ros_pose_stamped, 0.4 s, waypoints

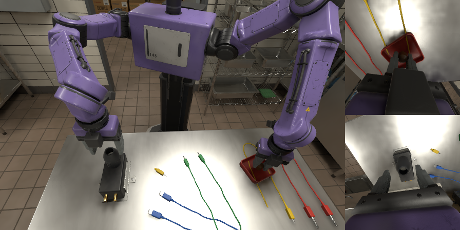R 591 -6 164, 0 0 -100, -35 94 0, 68. L 401 478 41, 0 0 -100, 0 -100 0, 25. Base. Camera 778 238 595, -65 -19 -73, -33 94 5
right_pose: {position: {x: 0.5914, y: -0.0064, z: 0.1641}, orientation: {x: 0.180, y: -0.984, z: 0.002, w: 0.001}}
right_gripper: {position: 0.0683}
left_pose: {position: {x: 0.4010, y: 0.4780, z: 0.0411}, orientation: {x: -1.000, y: -0.001, z: 0.001, w: 0.000}}
left_gripper: {position: 0.0245}
base: {forward: 0.0000, left: 0.0000, turn_left: 0.000}

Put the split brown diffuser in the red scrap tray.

right_pose: {position: {x: 0.5913, y: -0.0761, z: 0.2103}, orientation: {x: 0.180, y: -0.984, z: 0.001, w: 0.002}}
left_pose: {position: {x: 0.4007, y: 0.4767, z: 0.0227}, orientation: {x: -1.000, y: -0.001, z: 0.000, w: 0.001}}
left_gripper: {position: 0.0000}
base: {forward: 0.0000, left: 0.0000, turn_left: 0.001}
